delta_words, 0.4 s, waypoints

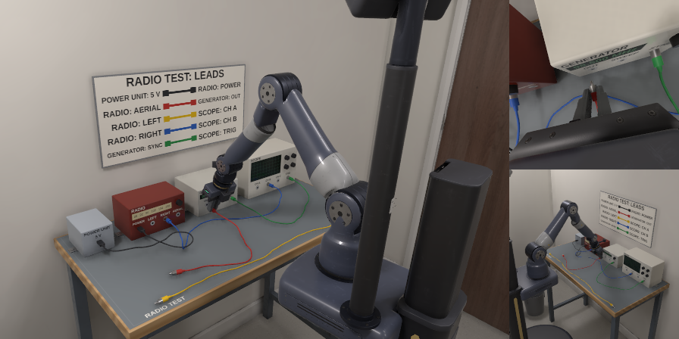R -126 690 1333, -28 90 32, 74 0 67, 13. Base. Camera 744, 1 37 93, 100 -4 0

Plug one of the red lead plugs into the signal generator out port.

R left 1 away 7 tipaway 0 close 6 B500500500
